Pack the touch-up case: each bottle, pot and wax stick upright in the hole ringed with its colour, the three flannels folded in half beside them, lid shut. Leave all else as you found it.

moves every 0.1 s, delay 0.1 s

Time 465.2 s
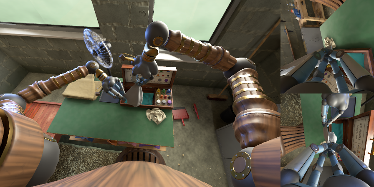C557 R498622346476597502577517562000t500492680i510500681m500512684r490502683e612591337 L472665348568559456427554458000t500511681i511504684m499493682r489501682e353609303

R509499500499502500500 L497488501503496507500
R510500500500502499500 L497487501502496507500
R510501500500502499500 L497486501502496507500
R510501501499503500500 L497486501503495507500
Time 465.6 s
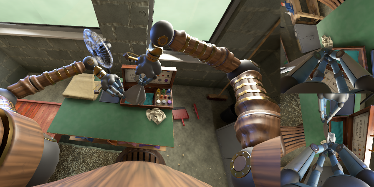C557 R503622347477597502579518559000t500492680i510500681m500512684r490502683e615591335 L470661349564568463424547456000t500511681i511504684m499493682r489501682e349600305

R510502501 L498487502503495507500
R509503501500502500500 L498487502503495507500e497475507
R509504502500503499500 L498488502503496507500
R509505502499503499500 L499488502503496507500
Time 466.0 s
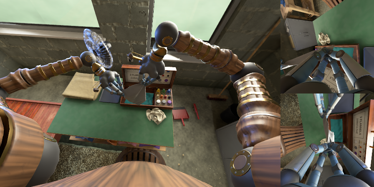C557 R507623348476597502580518557000t500492680i510500681m500512684r490502683e619593332 L469655350558576471422541452000t500511681i511504684m499493682r489501682e347589306

R508506502499502500500 L500488502503495507500
R508506503500502500500e510503493 L500489503503495507500
R508507503500503500500 L500490503503495507500
R508508503 L500491503503496507500
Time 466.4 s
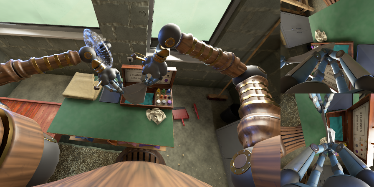C557 R511626349477597502583519553000t500492680i510500681m500512684r490502683e622594329 L469650352551583478422534448000t500511681i512504684m499493682r489501682e347579309

R507508503500502500500 L500491503503496507500
R506508503500503499500 L501491503502496507500
R506509503499502499500 L501492503502496507500e508477513
R505509503499502500500 L501493504503496506500e507477511
